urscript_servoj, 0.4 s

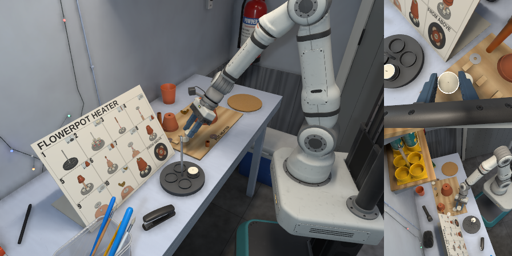R joints 23 12 135 74 29 62, 502 -73 894, 52 28 -81, 49 -87 1, 37. Torso joints 410. Camera 366 763 1500, 12 -81 -57, -99 -15 0
servoj([0.3937, 0.2102, 2.3535, 1.2911, 0.4997, 1.0885])
rq_move(170)
set_torso([0.410])

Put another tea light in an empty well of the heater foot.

servoj([0.2639, 0.2972, 2.2622, 1.1094, 0.6699, 0.9789])
rq_move(179)
